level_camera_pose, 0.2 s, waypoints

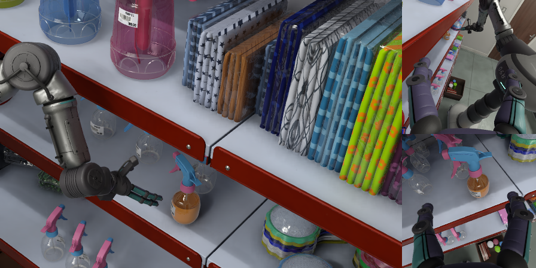R -42 836 927, 61 52 59, 62 16 -77, 83, tips 0 -50 96, 8 49 96, -8 49 97. L -600 635 1233, 80 24 -55, -50 -25 -83, 83, tips 0 50 96, 8 -49 97, -8 -49 97. Camera 985, 6 60 80, 100 -9 0
R490709482561552559562516423083t500500500i500500500m500500500 L350659558580524445450475417083t500500500i500500500m500500500

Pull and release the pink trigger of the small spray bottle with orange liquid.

done
